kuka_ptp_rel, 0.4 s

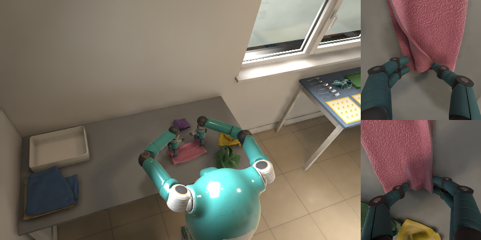R joints 72 32 -61 69 71 -89 47, 532 -120 33, -2 -2 -100, 100 1 -2, 45, tips 0 -32 145, 12 31 147, -12 31 147. L joints 76 35 -71 76 -100 85 -123, 496 97 34, -7 1 -100, -100 0 7, 45, tips 0 32 145, 12 -31 146, -12 -31 147. Torso joints 486. Base. Camera -431 475 1567, 60 -26 -76, -33 -94 7

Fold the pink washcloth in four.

R: PTP_REL {A1 -0.85, A2 1.44, A3 -0.16, A4 3.92, A5 -3.15, A6 2.47, A7 2.49}
R: GRIP(44.1)
R: SET_thumb({thumb_x 0.0, thumb_y 1.4, thumb_z -0.2})
L: PTP_REL {A1 -0.32, A2 1.68, A3 -0.67, A4 4.64, A5 -4.42, A6 -2.84, A7 3.74}
L: GRIP(44.2)
L: SET_middle({middle_x 0.0, middle_y 1.5, middle_z -0.1})
